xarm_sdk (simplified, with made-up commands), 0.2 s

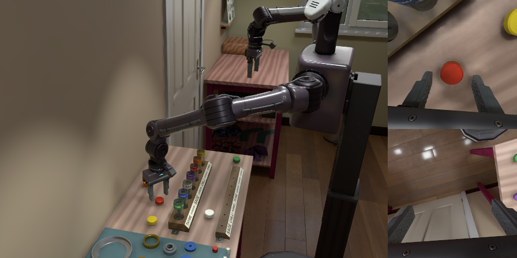R 397 -320 366, 0 0 -100, 0 100 0, 110. L 551 383 45, 0 0 -100, 49 87 0, 56. Base. Camera -45 1392 912, 36 -82 -44, -91 -41 1
right.set_servo_cartesian([397.2, -319.8, 366.1, -179.9, -0.1, -180.0])
right.set_gripper_position(850)
left.set_servo_cartesian([550.8, 383.4, 45.0, 179.9, 0.0, 150.8])
left.set_gripper_position(431)
base.move(0.0, 0.0, 0.0)

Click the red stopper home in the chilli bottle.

left.set_servo_cartesian([550.7, 382.7, 31.6, 179.9, 0.0, 150.8])
base.move(0.1, 0.0, 0.0)
